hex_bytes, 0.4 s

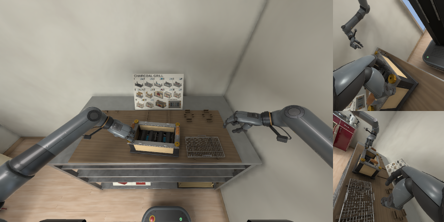R 327 465 341, -26 95 15, -82 -30 49, 21, tips 17 21 124, 26 72 125, 6 44 74, -13 40 66. L -207 542 327, 13 96 23, -95 5 31, 19, tips 16 -22 124, 26 -71 125, 6 -44 75, -13 -40 66. Base. Head 0 45. Camera 694, 0 71 71, 100 0 0

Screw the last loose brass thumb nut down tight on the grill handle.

800800800800800800CAC8008008008008008008008008008008008007FC8138027217BD4A8CC8800800800800800800800800800800800800800800800800800
